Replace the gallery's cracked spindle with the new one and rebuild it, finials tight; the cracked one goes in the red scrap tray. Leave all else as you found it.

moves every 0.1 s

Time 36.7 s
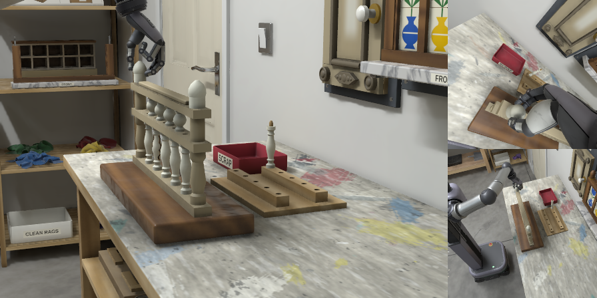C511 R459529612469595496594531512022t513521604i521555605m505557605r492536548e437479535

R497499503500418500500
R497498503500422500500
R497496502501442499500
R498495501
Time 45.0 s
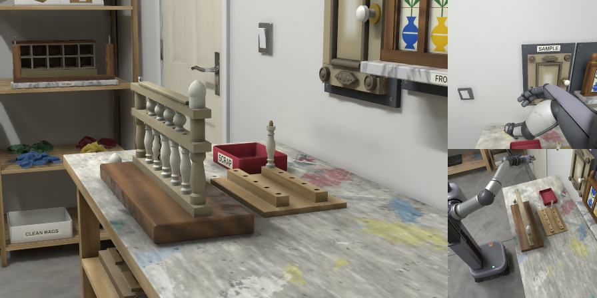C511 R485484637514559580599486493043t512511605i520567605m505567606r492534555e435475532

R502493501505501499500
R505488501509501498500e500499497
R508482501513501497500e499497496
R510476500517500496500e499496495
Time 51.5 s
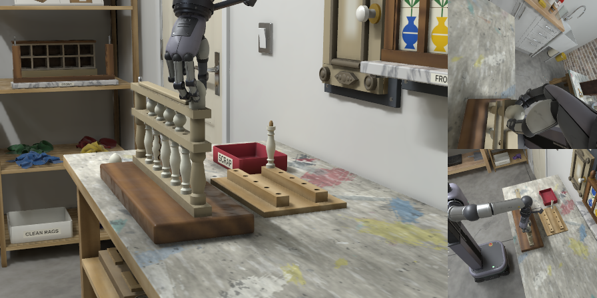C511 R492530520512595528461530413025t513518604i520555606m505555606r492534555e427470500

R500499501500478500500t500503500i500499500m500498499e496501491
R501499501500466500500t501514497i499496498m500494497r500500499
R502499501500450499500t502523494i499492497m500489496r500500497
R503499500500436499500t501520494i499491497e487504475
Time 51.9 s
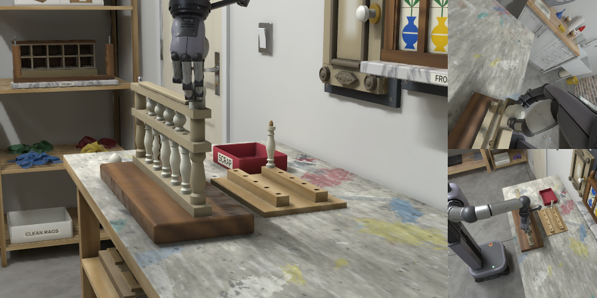C511 R492530520501595531497531405022t514521604i520555605m505555606r492534554e426470496

R503499501500427499500t500519495
R503499502500422500500r500500498
R502499503500421500500r500500498e487515470
R502498504500420500500r500500498
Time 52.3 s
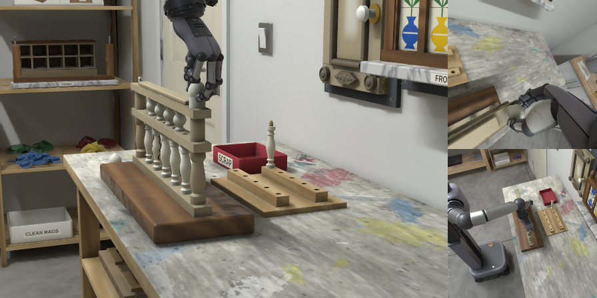C511 R493530520480595524561531427022t514520604i520555605m505555606r492534551e421472488

R501499504500420500500
R500499505500420499500r500500498e495521480
R499499505500420499500e497521484
R498499505500420499500r500501498e502520490
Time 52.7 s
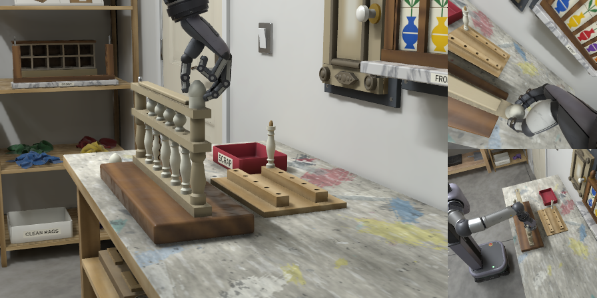C511 R493530520469595497595531510022t513521604i520555605m505555606r492534549e419478481

R497499504500420500500t500521493i498490497m499488495e506517497
R496499504500420500500t501524492i498489497m499486494r500501499e510513504
R495499503500420500500t501521493i499490497m500488495r500501499e513511509
R495498502500420500500t500519494i499490497r500501499
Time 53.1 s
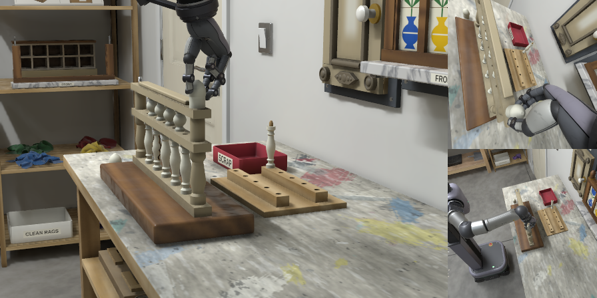C511 R493530521482595474553531579021t513521604i520555605m505555606r492536548e422483481

R495498501500420500500t500518494i499491497m501489495
R494499501500420500500t500520494i498490497m500487495
R494499500501420500500t501523492i498488496m500486494
R494499499501419500500t501525491i498487496m499484493
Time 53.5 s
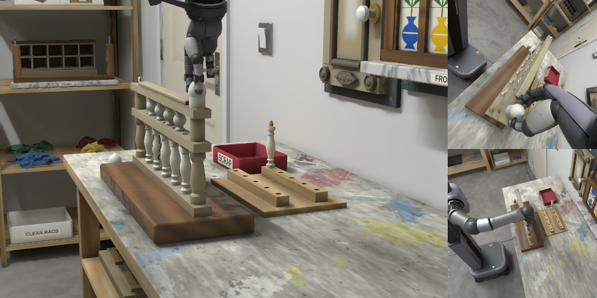C511 R492530521508595470475531592021t513521604i520555605m505556606r492536547e427484488

R495499498500419500500e517504525
R495499497500420500500e514503522
R497499497499420500500t501522492i498489496m500486494e511502519
R497498497499424500500t501519494i498491497m501488495
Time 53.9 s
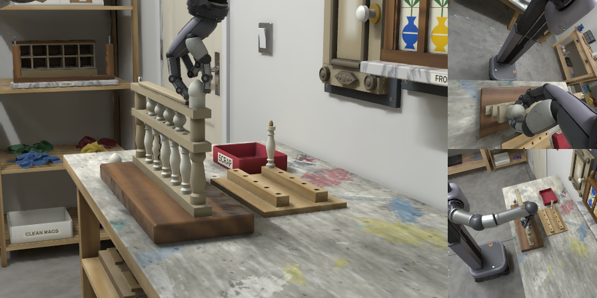C511 R492530520528595487413531540021t512521604i520555605m504555606r492536547e432485495

R498498498499444500500t501517495
R499498499500468500500t502520494i499490497m500487495
Rt501519494i499491497m500488495
Rt502522493i499489497m500487495
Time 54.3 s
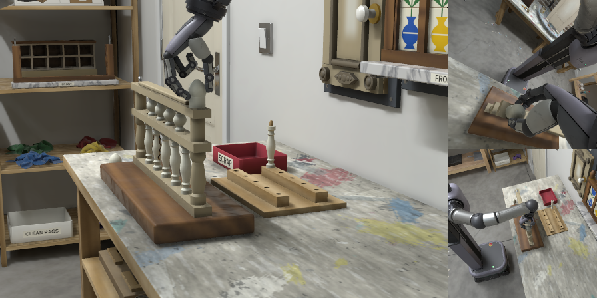C511 R492530520530595499405530505021t512521604i520555605m505555606r492536547e433485497

Rt502524492i498488496m500485494
Rt502526491m500485493
R499499500t502520494i498491497m500488495
R499499500500502499500t500507499i500497500m500496499
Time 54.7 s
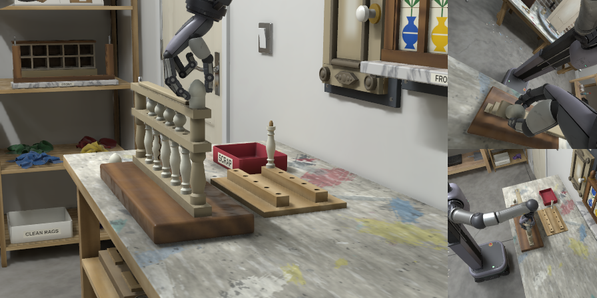C511 R492530520530595499405530504021t512521604i520555605m505555606r492536547e433485497

R499499500500506499500t500499500i500501500m500501500
R499499501500515500500t500498500i500502500m500502500
R499499502500527500500t501497500i500503500m500503500
R500499503500546500500t501496500i500504500m500504500
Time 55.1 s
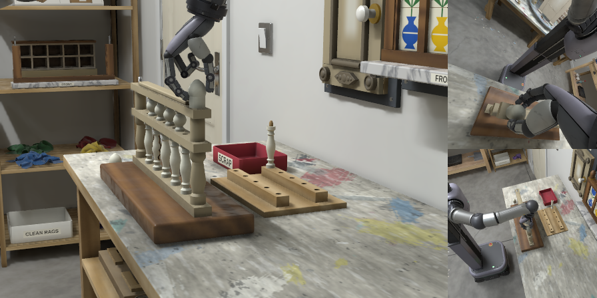C511 R492530520530595493407530521027t512518604i520558605m505558606r492536547e433485497

R500499504499563500500t500495500i500506500m500507500r500499504
R501499503500574500500t500497500m500505499r500498505e491502482
R501499503500579500500t500499500r500498506
R502498503500581500500r500499504
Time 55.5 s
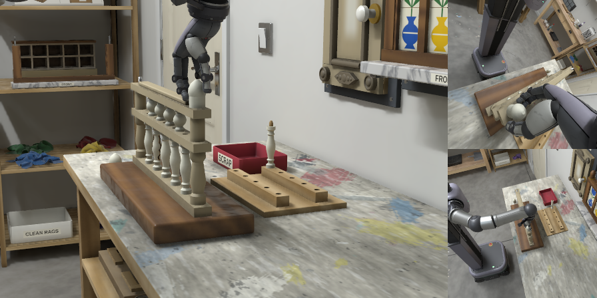C511 R492530520517595473449531580036t512515604i520563605m505564605r492534553e431485492

R502498503501582500500r500500503
R502499502501583500500e480499473
R502499501501583500500
R502499500501582500500
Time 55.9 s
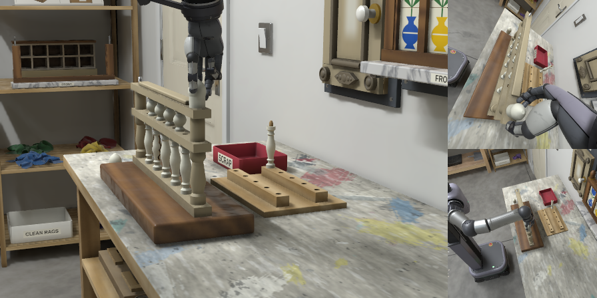C511 R492530520490595470531532590036t512515604i520563605m505564605r492534555e425484484

R502498500501582500500
R502499499501582499500e486491489
R501499498501582499500
R500499498501582499500
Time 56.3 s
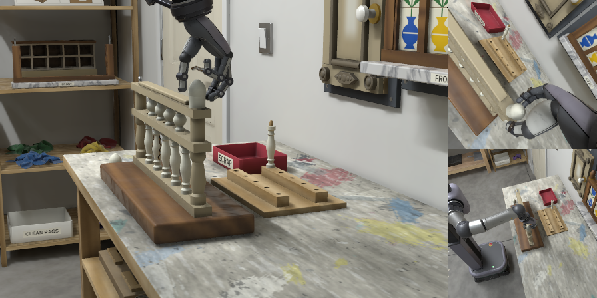C511 R492530520472595486585532542036t512515604i520563605m505564605r492534555e420481480

R500499497500583499500e498484507
R499499497500583499500
R499499497500583499500
R498499498500583499500
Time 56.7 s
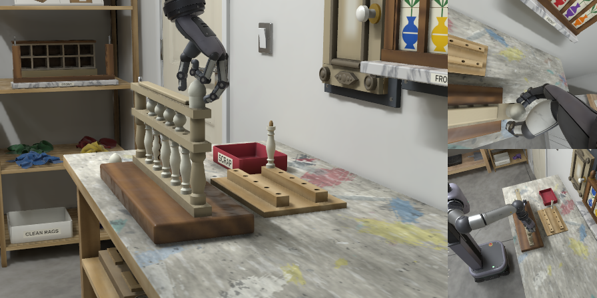C511 R492530520473595516581531451036t512515604i520563605m505564605r492534555e420475483

R497498498500582499500e512484528
R496498499499582500500
R496499499499582500500
R496499500499582500500e516496530
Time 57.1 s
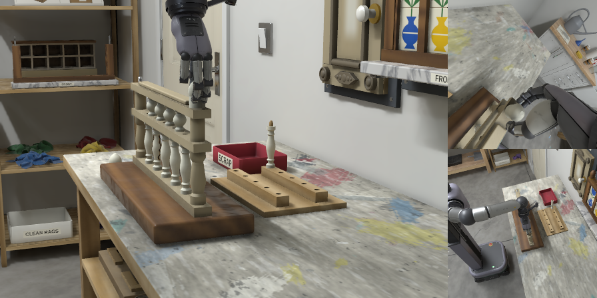C511 R492530520496595531512531406036t512515604i520563605m505564605r492534555e423470493

R496499501499578500500e515501526
R496499501499558500500
hold
hold
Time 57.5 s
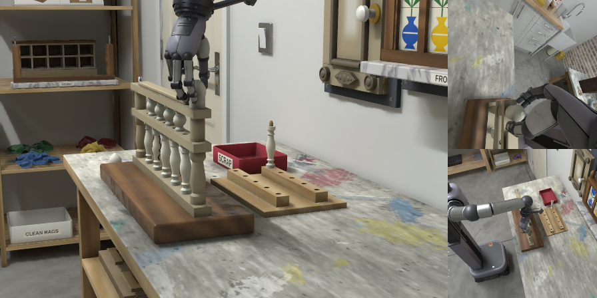C511 R492530520514595527456531415036t512515604i520563605m505564605r492534555e427470499

hold
hold
hold
Rt500504500i500496500m500496500
Rt500505500i500495500m500495500
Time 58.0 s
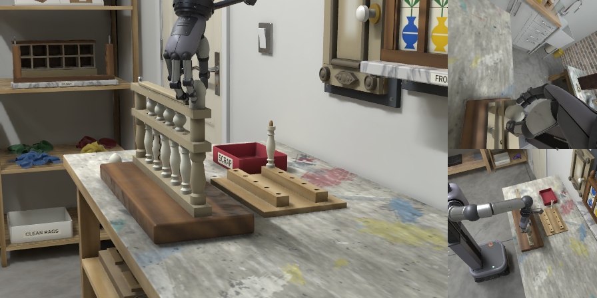C511 R492530520514595527455531416032t512516605i520561605m505562605r492534555e427470500

R499499501500498500500t500505500i500495500
Rt500505500i500495500m500495500
R499499501500497500500t500499500i500495500m500495500
R499499500500495500500i500495500m500495500
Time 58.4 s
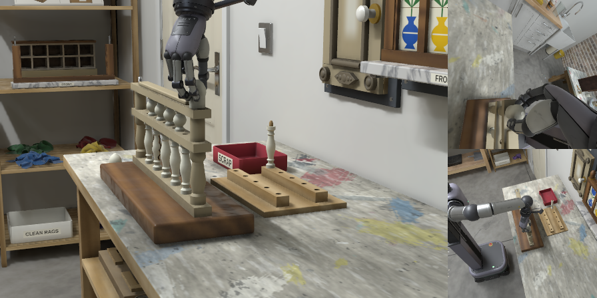C511 R492530520514595527457531415025t513518605i520556606m505557605r492534555e427470500

R499499500500492499500t500504499i499498499m500499499
R499499501500487499500t501512498i499497499m500498499r500500499
R500499501500477499500t501519496i499495498m500495498r500500497
R500499501500466500500t501519495i499492498m500493498
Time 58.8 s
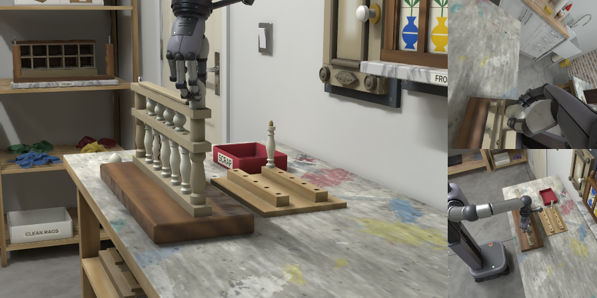C511 R492530520509595529472531409022t513521605i520556605m505556605r492534553e426470499

R501499500500450500500i499491497m500492497e491502481
R502499500500436500500r500500498
R502499501500427500500r500500498
R502499502500422500500t500518495r500500498e486511470
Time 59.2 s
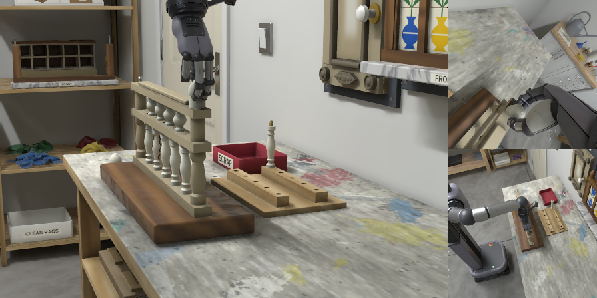C511 R492530520489595529535531412022t514521605i520555605m505556605r492534551e423470492

R502499503500421500500
R501499503500420499500r500501498
R500499504500420499500e491521474
R499499504500420499500e494522478
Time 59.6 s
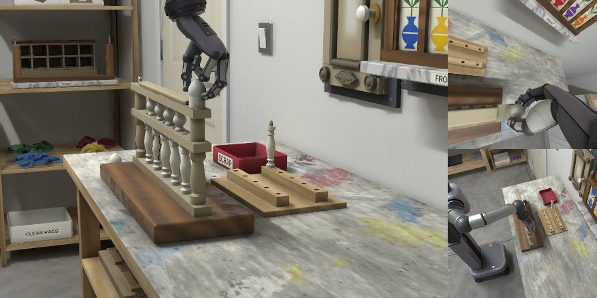C511 R493530520470595510590531469022t513521605i520555605m505556605r492535549e420475484

R499499504500420499500r500501498e498522484
R498499504500420500500e502519491
R497499504500420500500e506516498
R497499503501420500500e510513504
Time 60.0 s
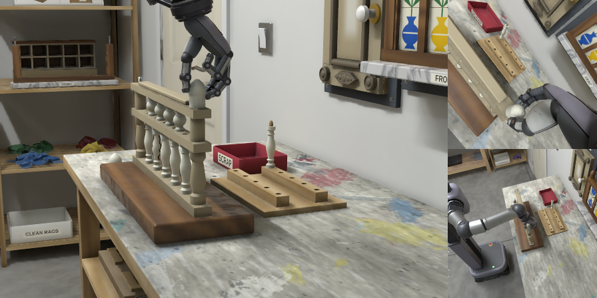C511 R493530520473595484581532549022t513521605i520556605m505556605r492536547e420481480

R496499503501420500500
R495499502501420500500
R495499502501420500500
R495499501501420500500t499517495
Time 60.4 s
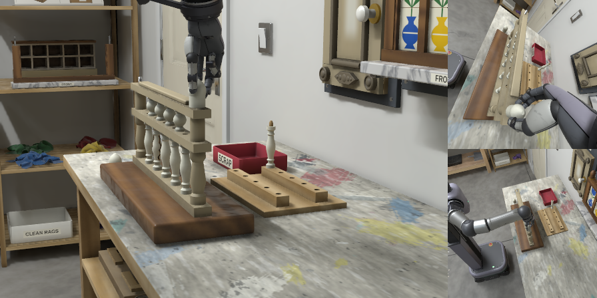C511 R492530521495595469516531594022t513522604i520556605m505557605r492536547e424483484

R495499500501420500500e520506524
R495499499500420500500e519507524
R495499499500420501500e517504525
R496499498500420501500e514501524
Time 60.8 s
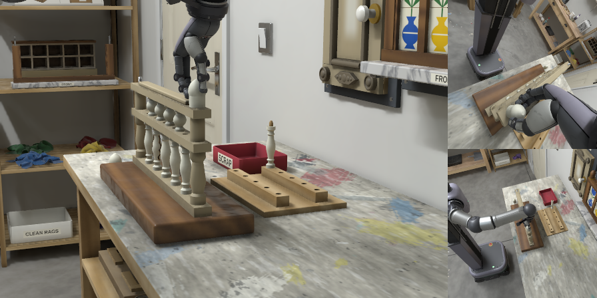C511 R492530520520595476439531572022t512522604i520556605m505557605r492536547e430485491

R497499498500420501500e511499521
R497499498500424501500
R498499499500444500500
R498499500500467500500
